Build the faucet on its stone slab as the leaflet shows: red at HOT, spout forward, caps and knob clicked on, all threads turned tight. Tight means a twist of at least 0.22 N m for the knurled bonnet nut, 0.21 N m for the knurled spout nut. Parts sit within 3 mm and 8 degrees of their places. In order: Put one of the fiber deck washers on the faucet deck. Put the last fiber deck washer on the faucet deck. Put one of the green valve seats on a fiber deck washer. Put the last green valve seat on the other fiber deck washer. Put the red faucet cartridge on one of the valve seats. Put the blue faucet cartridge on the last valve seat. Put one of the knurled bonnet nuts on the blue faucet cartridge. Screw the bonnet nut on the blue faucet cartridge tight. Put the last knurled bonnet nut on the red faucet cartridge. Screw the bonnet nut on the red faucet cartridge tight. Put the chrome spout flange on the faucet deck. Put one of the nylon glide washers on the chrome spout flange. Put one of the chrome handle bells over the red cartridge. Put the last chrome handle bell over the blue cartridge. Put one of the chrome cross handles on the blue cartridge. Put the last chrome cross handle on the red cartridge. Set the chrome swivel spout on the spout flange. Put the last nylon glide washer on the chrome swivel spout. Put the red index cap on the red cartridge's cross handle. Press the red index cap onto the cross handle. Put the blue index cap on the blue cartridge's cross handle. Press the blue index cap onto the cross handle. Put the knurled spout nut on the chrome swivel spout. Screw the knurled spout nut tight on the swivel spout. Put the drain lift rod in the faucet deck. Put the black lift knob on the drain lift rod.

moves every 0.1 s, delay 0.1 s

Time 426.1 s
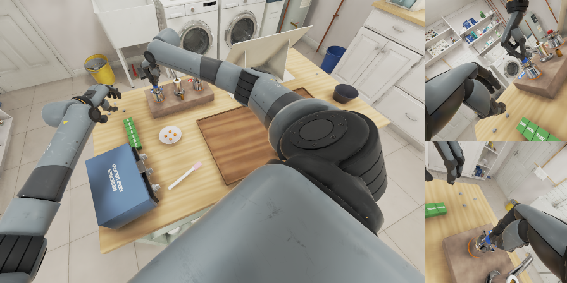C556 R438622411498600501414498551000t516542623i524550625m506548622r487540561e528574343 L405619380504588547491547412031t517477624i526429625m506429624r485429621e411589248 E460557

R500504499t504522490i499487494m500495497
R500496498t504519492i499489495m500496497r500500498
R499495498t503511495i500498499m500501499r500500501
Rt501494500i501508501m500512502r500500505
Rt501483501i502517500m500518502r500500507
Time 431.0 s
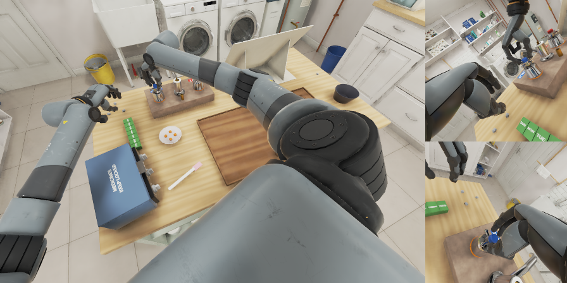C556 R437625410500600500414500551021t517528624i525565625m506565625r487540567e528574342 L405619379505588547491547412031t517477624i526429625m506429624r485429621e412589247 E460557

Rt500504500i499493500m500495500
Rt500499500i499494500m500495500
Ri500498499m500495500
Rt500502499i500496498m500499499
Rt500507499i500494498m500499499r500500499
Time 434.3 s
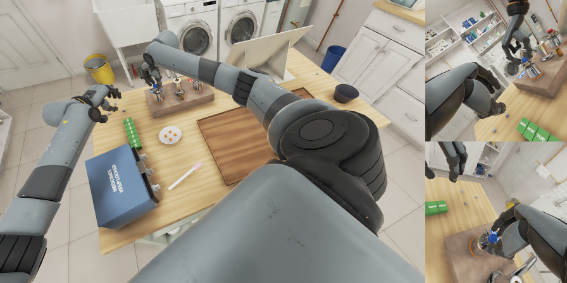C556 R437625410500600500414500551028t517525624i526569625m506569624r487541565e528574342 L405619379505588547491547412031t517477624i526429625m506429624r485429621e412589247 E460557

R500491499
R500476499
R508471496500498500500t500495500i501505500m500505500
R521478488500495500500
R535490481500491500500
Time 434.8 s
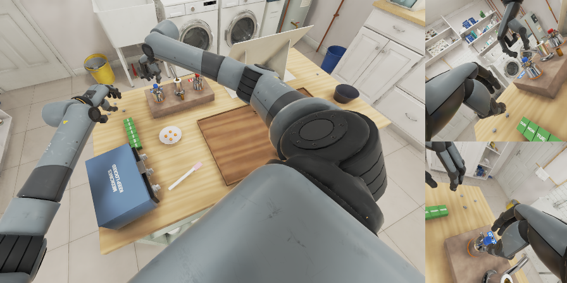C556 R442615408500600501412500548034t517521624i526572625m506572624r487541566e535572343 L405619379505588547491547412031t517477624i526429625m506429624r485429621e412589247 E460557

R543501477500489500500i500502500m500502500
R547508475499488500500e553500493
R547511474499488499500e552496490
R546511474499488499500e549494487
R546511473499487500500e547492485
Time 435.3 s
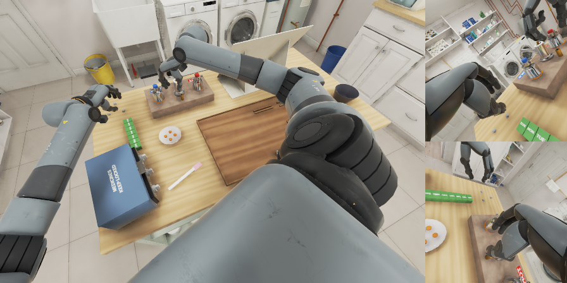C556 R465618395500600501404500528038t517520624i526574625m506574624r487541566e562572339 L405619379505588547491547412031t517477624i526429625m506429624r485429621e412589247 E460557

R546511474499487500500
R547511474499488499500
R547511474499488499500
R546511474499488500500
R546511474499487500500
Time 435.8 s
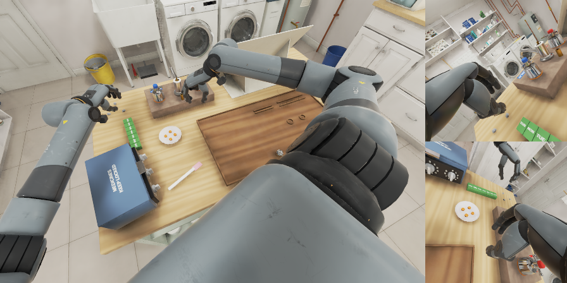C556 R488623382500600501400500508038t517520624i526574625m506574624r487541566e581566331 L405619379505588547491547412031t517477624i526429625m506429624r485429621e412589247 E460557

R547511474499487499500
R547511475499488499500
R547512475499488500500
R546512474499488500500e521486476
R547511475499488499500
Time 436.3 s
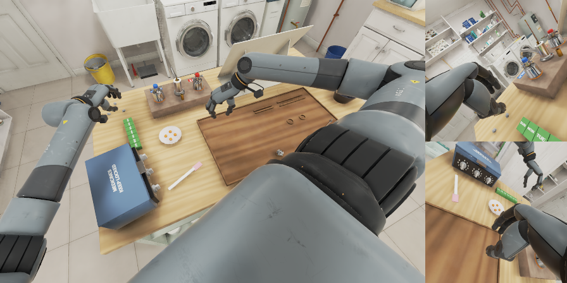C556 R515629367499600501401499483038t517520624i526574625m506574624r487541566e599553315 L405619379505588547491547412031t517477624i526429625m506429624r485429621e412589247 E460557

R547510475499487499500
R547511474500487500500
R547511475500488500500e517504468
R548511475499488499500e514500471
R548511475499488499500e512500472
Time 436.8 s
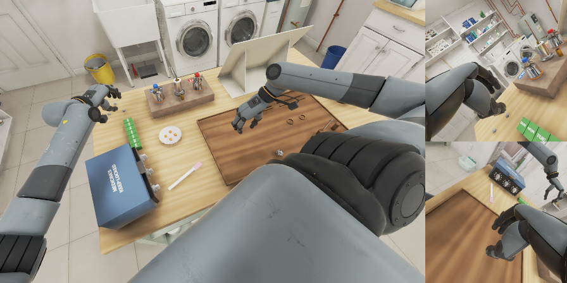C556 R541635353499600501408500461038t517520624i526574625m506574624r487541566e608555298 L405619379505588547491547412031t517477624i526429625m506429624r485429621e412589247 E460557

R547511475500488499500e511509467
R547511475500488499500e508521463
R548511475500488499500e504529461
R543510478499490499500e501524467
R534508482499492499500e499519475
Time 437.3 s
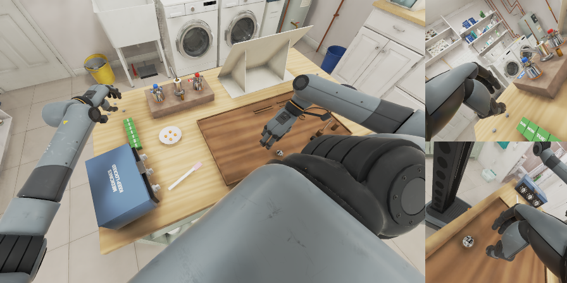C556 R563640341499600501418500443038t517520624i526574625m506574624r487541566e612563283 L405619379505588547491547412031t517477624i526429625m506429624r485429621e412589247 E460557

R523506489500494499500e498514483
R511503495
hold
hold
hold
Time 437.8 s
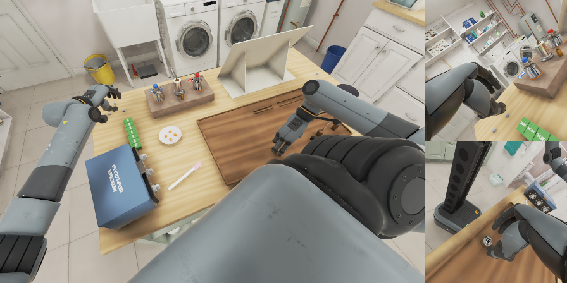C556 R571642337500600500422500438038t517520624i526574625m506574624r487541566e612569275 L405619379505588547491547412031t517477624i526429625m506429624r485429621e412589247 E460557

R499510499
R498520498
R499522499
R500520499
R500512500500500500500
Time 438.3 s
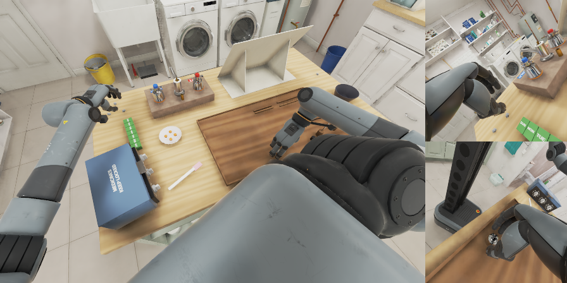C556 R571651336500600500422500438038t517520624i526574625m506574624r487541566e610572276 L405619379505588547491547412031t517477624i526429625m506429624r485429621e412589247 E460557

hold
hold
Rt500504500i500497500m500498500
Rt500510500i499492500m500492500
Rt500513500i499488500m500488500
Rt500504499i500496499m500497500
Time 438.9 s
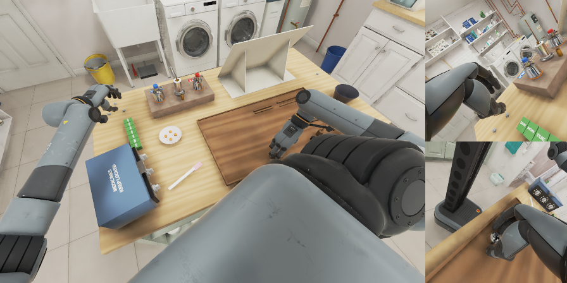C556 R570651336500600500422500438035t517521624i526572625m506572624r487541566e610572276 L405619379505588547491547412031t517477624i526429625m506429624r485429621e412589247 E460557

R500503499t501511498i500496499m500497499r500500499
Rt502518495i500494498m500495498r500500497
Rt502522494i499491498m500492497
Rr500500497
Ri499490497m500492497r500500497
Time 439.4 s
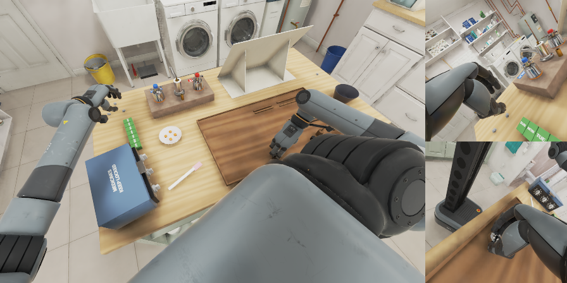C556 R571651337501600500422501438021t516528623i525566624m506565624r487541563e610572276 L405619379505588547491547412031t517477624i526429625m506429624r485429621e412589247 E460557

hold
Rr500500497
R500501499
R499493499r500500497
R497483501499501501500
R485477510500505500500
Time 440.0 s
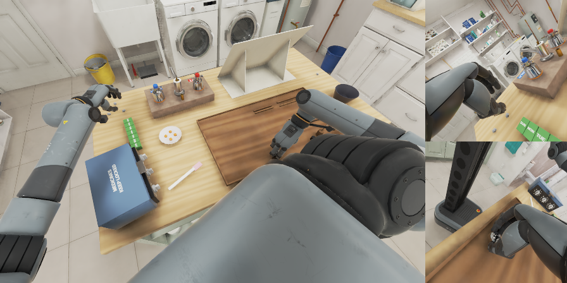C556 R570649336500600500422500438021t516528623i525566624m506565624r487541559e610571276 L405619379505588547491547412031t517477624i526429625m506429624r485429621e412589247 E460557

R472477521500509500500r500501498
R462481528500512500500
R458485531500513500500e493505527
R457486532500513501500e492503530
R457486533500514501500e490505530
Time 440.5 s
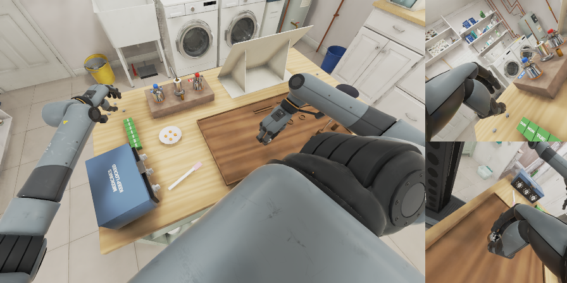C556 R553639349501600500411501454021t516528623i525566624m506565624r487542557e608573288 L405619379505588547491547412031t517477624i526429625m506429624r485429621e412589247 E460557

R457486532500514500500
R457486532501514500500
R457487532501514501500
R457487532501514501500
R457486532501514501500
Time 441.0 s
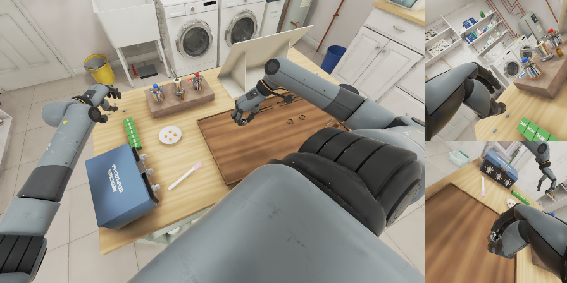C556 R529632367501600499402500478021t516528623i525566624m506565624r487542557e600575305 L405619379504588547491547412031t517477624i526429625m506429624r485429621e412589247 E460557

R457486532501514501500
R457486533501514500500
R457487533501514500500
R457487533501514501500
R457486532501514501500
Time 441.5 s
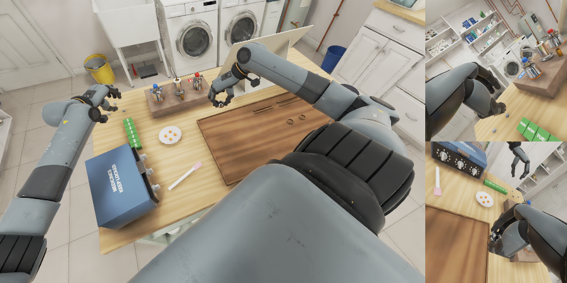C556 R509625383501600499400501501021t516528623i525566624m506565624r487542557e589576319 L405619379504588547491547412031t517477624i526429625m506429624r485429621e412589247 E460557

R457486532501514501500
R457487532501514501500
R457487533501514500500
R456487533501514500500
R456487532501514500500
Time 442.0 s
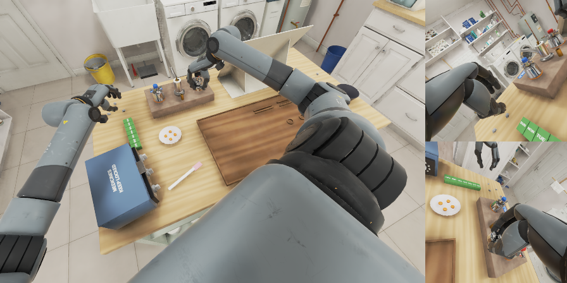C556 R483618403501600499404501530021t516528623i525566624m506565624r487542557e565577335 L405619379504588547491547412031t517477624i526429625m506429624r485429621e412589247 E460557

R457487532501514501500
R458491531501514501500
R462497528501512500500
R477509517501508500500
R492519506
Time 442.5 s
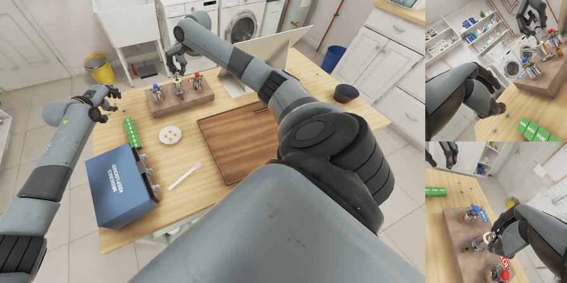C556 R463613418500600499413501550021t516528623i525566624m506565624r487542557e543575342 L405619379505588547491547412031t517477624i526429625m506429624r485429621e412589247 E460557

R500516500
hold
hold
Rt503519494m500491496r500501500
hold
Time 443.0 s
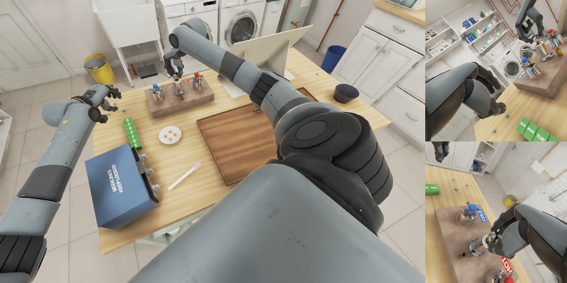C556 R461619420500600500415500552021t516528623i525566624m506565624r487542557e540577341 L405619379504588547491547412031t517477624i526429625m506429624r485429621e412589247 E460557

R500500500
hold
R500500500
R500500500
hold
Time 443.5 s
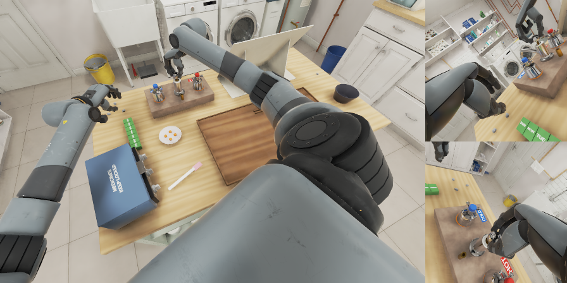C556 R461619420500600500415500552021t517528623i525566624m506565624r486543557e540577341 L405619379505588547491547412031t517477624i526429625m506429624r485429621e412589247 E460557

hold
R500503500
R499506500
R499506500
R499505500
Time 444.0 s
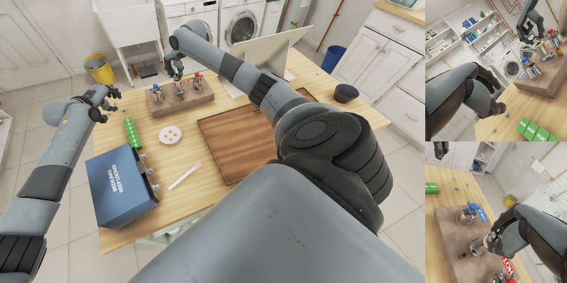C556 R461621420500600500415500552021t517528623i525566624m506565624r486543557e539577341 L405619379505588547491547412031t517477624i526429625m506429624r485429621e412589247 E460557

hold
hold
hold
R500502500
R500503500499500501500
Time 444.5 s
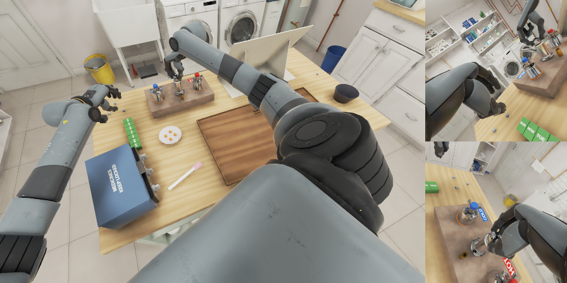C556 R461622420500600500415500552021t517528623i525566624m506565623r486543557e539578341 L405619379505588547491547412031t517477624i526429625m506429624r485429621e412589247 E460557

hold
R499502500500500500500
hold
hold
R500502500500502500500t503528490i499487496m500488495
